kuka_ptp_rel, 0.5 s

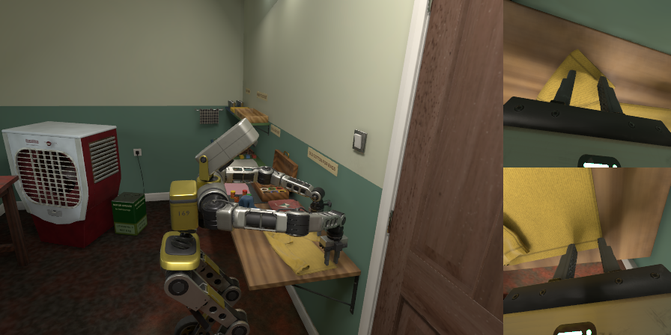R joints 94 29 -111 69 -79 74 -61, 551 -198 780, 0 0 -100, 99 14 0, 35. L joints 87 5 -102 46 -87 76 -133, 592 58 779, 8 0 -100, 8 -100 0, 37. Torso joints 301. Base. Camera -30 -1246 1570, 19 93 -31, 98 -19 3

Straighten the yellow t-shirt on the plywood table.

R: PTP_REL {A1 -2.30, A2 -1.26, A3 -0.26, A4 -1.87, A5 -0.69, A6 -1.74, A7 -0.31}
L: PTP_REL {A1 -2.08, A2 -1.57, A3 -0.27, A4 -3.86, A5 -0.35, A6 -1.37, A7 -2.04}
